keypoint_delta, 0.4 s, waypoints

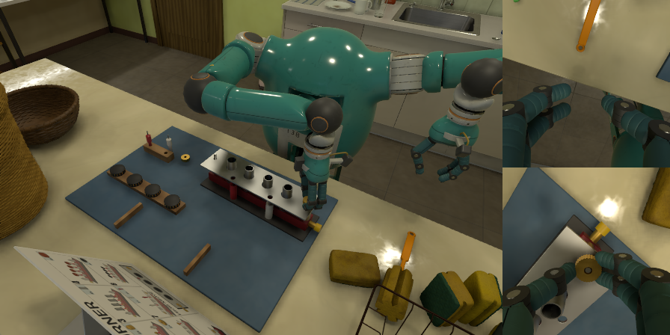R 154 570 517, 1 100 -2, 18 -2 -98, 17, tips 0 -18 145, 12 17 146, -12 16 146. L 438 493 541, 0 100 0, -96 0 28, 32, tips 0 25 145, 12 -24 147, -12 -24 147. Base. Camera 683, 2 67 74, 100 -2 0

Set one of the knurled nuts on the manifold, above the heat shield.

R503499497519499486477501524t500511496i500491497m500492497 L500500500496500502505500499t500500500i500500500m500500500 B500500500
